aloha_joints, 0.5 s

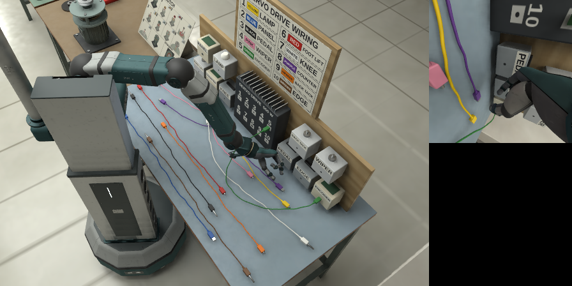R joints 106 74 80 -34 -70, -158 -684 868, -70 -42 -57, 54 -84 -5, 14, tips 15 26 124, 15 68 125, 6 43 74. Torso joints 766. Base. Camera -945 -398 2158, 59 -3 -80, -4 -100 0
[1.842, 1.292, 1.392, -0.602, -1.218, 0.15, 0.015, 0.026, 0.124, 0.015, 0.068, 0.125, 0.006, 0.043, 0.074, 0.766, 0.000, 0.000, 0.000]

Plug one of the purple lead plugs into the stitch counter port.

[1.850, 1.357, 1.315, -0.589, -1.217, 0.15, 0.015, 0.027, 0.124, 0.015, 0.068, 0.125, 0.006, 0.043, 0.074, 0.766, 0.000, 0.000, 0.000]
